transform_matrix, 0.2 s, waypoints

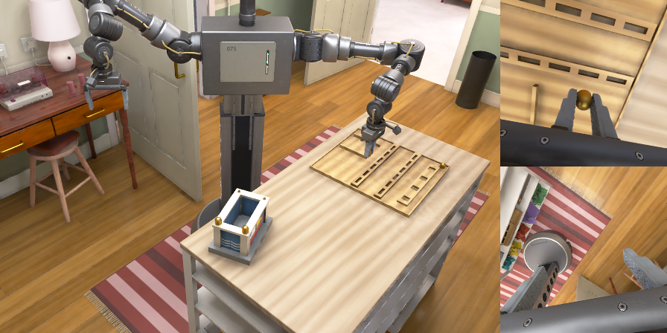R 344 -506 338, 0 0 -100, 0 -100 0, 110. L 347 479 115, 0 0 -100, 71 -70 0, 21. Base. Camera 1761 -136 1141, -79 8 -61, 8 100 3
right matrix: 1.000 0.000 0.000 0.344 0.000 -1.000 0.000 -0.506 0.000 0.000 -1.000 0.338; gripper: 0.110
left matrix: 0.704 0.710 0.001 0.347 0.710 -0.704 0.004 0.479 0.003 -0.002 -1.000 0.115; gripper: 0.021
base: 0.000 0.000 0.000

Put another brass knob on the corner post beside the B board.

right matrix: 1.000 0.000 0.000 0.344 0.000 -1.000 0.001 -0.506 0.000 -0.001 -1.000 0.338
left matrix: 0.704 0.710 0.000 0.363 0.710 -0.704 0.000 0.442 0.000 0.000 -1.000 0.119; gripper: 0.000
